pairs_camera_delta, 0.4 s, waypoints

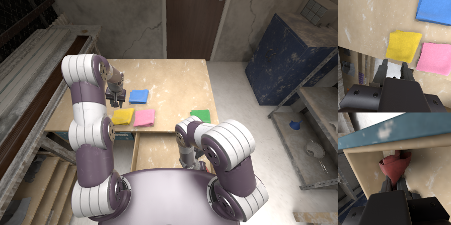R 198 348 860, 49 49 72, -87 30 39, 15. L -301 -46 835, -26 50 82, 96 14 22, 35. Base. Head 0 55. Camera 1649, 0 -57 -82

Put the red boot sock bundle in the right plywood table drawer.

R: position x=-3 y=+14 z=+20 rotation rx=-0.1 ry=-4.1 rz=+2.6 grip=-6 | L: position x=+0 y=+0 z=+0 | base forward=+0 left=+0 turn_left=+0.0 | head pan=-0.1 tilt=+0.0
